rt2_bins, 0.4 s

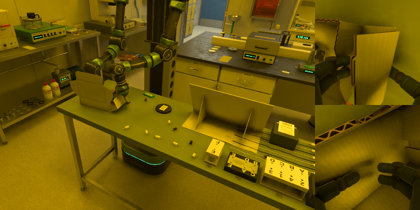R 507 -117 859, 10 42 -90, 18 89 43, 29, tips 0 -21 127, 12 25 131, -12 24 131. L 481 23 885, 8 -31 -95, -12 94 -32, 56, tips 0 38 135, 12 -36 136, -12 -36 135. Base. Camera 1392 811 1608, -75 -41 -52, -50 87 4

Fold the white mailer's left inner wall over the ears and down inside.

0 128 128 128 128 128 128 149 128 125 127 128 128 128 128 128 128 128 125 131 134 128 130 148 128 127 127 128 128 128 128 128 128 128 128 128
